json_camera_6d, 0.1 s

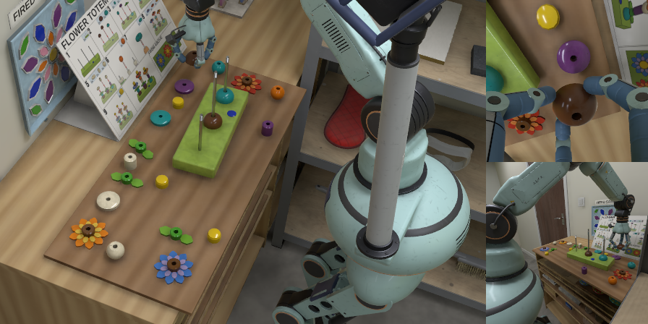R -127 -274 1940, -8 66 75, -27 -74 62, 41, tips 0 -22 143, 30 11 145, -30 11 146. Base. Camera 1378, 8 -67 -74
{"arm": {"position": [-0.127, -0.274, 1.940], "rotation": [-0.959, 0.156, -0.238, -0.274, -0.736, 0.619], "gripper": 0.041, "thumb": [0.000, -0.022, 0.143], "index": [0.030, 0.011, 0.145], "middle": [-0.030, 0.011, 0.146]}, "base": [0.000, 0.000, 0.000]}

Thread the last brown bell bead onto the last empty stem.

{"arm": {"position": [-0.121, -0.266, 1.872], "rotation": [-0.982, 0.079, -0.172, -0.172, -0.749, 0.640], "gripper": 0.026, "thumb": [0.000, -0.022, 0.143], "index": [0.014, 0.008, 0.140], "middle": [-0.012, 0.008, 0.140]}, "base": [0.000, 0.000, 0.000]}
